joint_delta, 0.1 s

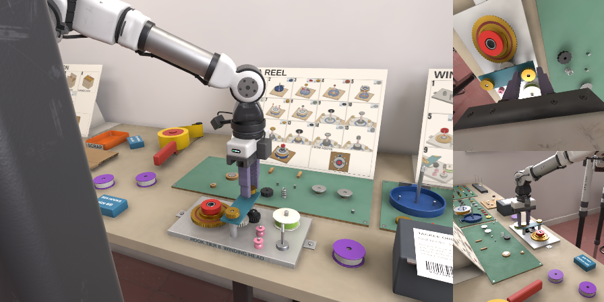R joints -32 110 112 116 80 62 -152, 653 -152 69, 0 0 -100, 97 -26 0, 33. Torso joints 647. Base. Camera 44 -266 411, 89 24 -38, 24 -97 -5

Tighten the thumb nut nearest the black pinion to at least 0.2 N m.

R504508507500493491368467 B500500500
